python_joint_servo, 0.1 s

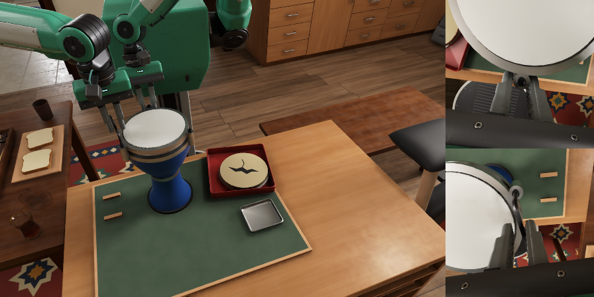R joints 131 36 -112 109 -58 83 55, 503 -125 319, 0 0 -100, 18 -98 0, 15. L joints 150 -1 -115 120 -60 54 -75, 387 -50 270, 34 3 -94, 7 -100 -1, 17. Torso joints 563. Base. Camera 1113 7 753, -72 14 -68, 23 97 -4
right.servo_j([2.282, 0.623, -1.957, 1.908, -1.014, 1.449, 0.956])
right.gripper.move(0.015)
left.servo_j([2.621, -0.018, -2.011, 2.097, -1.047, 0.950, -1.314])
left.gripper.move(0.017)
torso.move(0.563)
base.move(0.000, 0.000, 0.000)

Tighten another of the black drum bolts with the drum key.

right.servo_j([2.283, 0.625, -1.957, 1.906, -1.013, 1.453, 0.953])
right.gripper.move(0.000)
left.servo_j([2.622, -0.016, -2.011, 2.101, -1.048, 0.942, -1.306])
left.gripper.move(0.000)
